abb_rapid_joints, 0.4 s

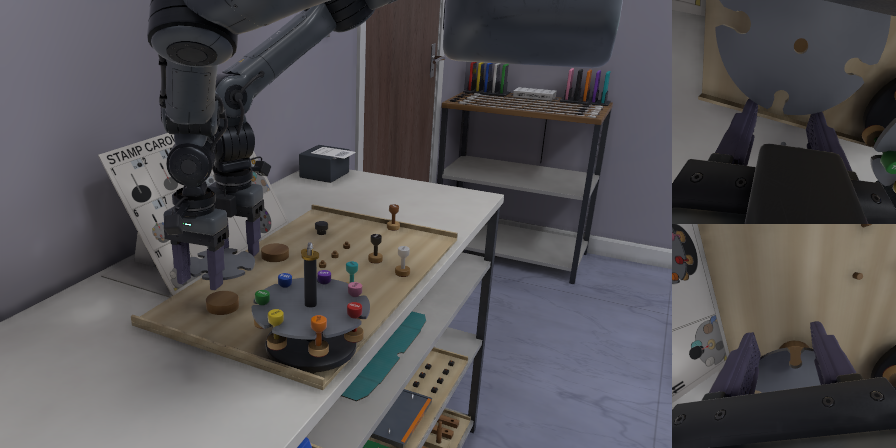R joints 72 17 -113 69 -59 -7 54, 498 -132 918, 0 -2 -100, -100 0 0, 54. L joints 74 -5 -123 54 -56 4 64, 499 7 917, 0 2 -100, -100 1 0, 53. Torso joints 630. Base. Camera -47 848 1420, 31 -87 -38, -94 -34 0
T_ROB_R: MoveAbsJ [72.0,16.9,-113.1,68.8,-58.6,-7.1,53.6], vmax, fine, tool0;
T_ROB_R: g_MoveTo 53.9;
T_ROB_L: MoveAbsJ [73.9,-5.1,-123.2,53.8,-56.1,3.9,64.5], vmax, fine, tool0;
T_ROB_L: g_MoveTo 53.3;
Set_torso [629.8];
Set_base [0.0,0.0,0.0];

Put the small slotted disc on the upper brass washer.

T_ROB_R: MoveAbsJ [72.0,17.0,-112.7,69.2,-58.1,-6.9,53.8], vmax, fine, tool0;
T_ROB_R: g_MoveTo 53.7;
T_ROB_L: MoveAbsJ [73.8,-5.3,-122.6,53.8,-55.6,4.0,64.8], vmax, fine, tool0;
T_ROB_L: g_MoveTo 53.0;
Set_base [0.2,28.9,0.0];
